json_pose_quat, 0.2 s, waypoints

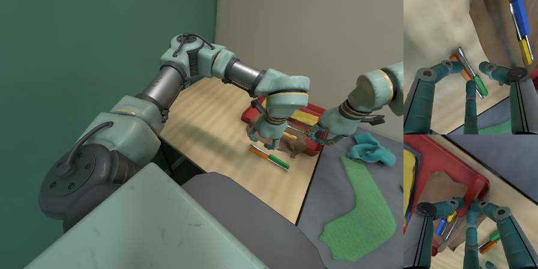R 594 -82 89, 20 2 -98, -98 -2 -20, 7, tips 0 -20 146, 6 5 146, -6 5 146. L 470 70 77, 26 0 -96, 96 1 26, 31, tips 0 23 146, 20 -11 147, -21 -11 147. Base. Camera 86 49 482, 49 41 -77, 64 -77 0
{"right": {"position": [0.594, -0.082, 0.089], "rotation": [0.077, -0.711, 0.696, -0.066], "gripper": 0.007, "thumb": [0.000, -0.020, 0.146], "index": [0.006, 0.005, 0.146], "middle": [-0.006, 0.005, 0.146]}, "left": {"position": [0.470, 0.070, 0.077], "rotation": [0.096, 0.696, 0.706, 0.093], "gripper": 0.031, "thumb": [0.000, 0.023, 0.146], "index": [0.020, -0.011, 0.147], "middle": [-0.021, -0.011, 0.147]}, "base": [0.000, 0.000, 0.000]}

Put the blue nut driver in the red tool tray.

{"right": {"position": [0.613, -0.060, 0.087], "rotation": [0.082, -0.714, 0.691, -0.073], "gripper": 0.000, "thumb": [0.000, -0.007, 0.140], "index": [-0.009, -0.005, 0.136], "middle": [0.009, -0.005, 0.135]}, "left": {"position": [0.446, 0.064, 0.074], "rotation": [0.102, 0.698, 0.701, 0.104], "thumb": [0.000, 0.024, 0.146]}}
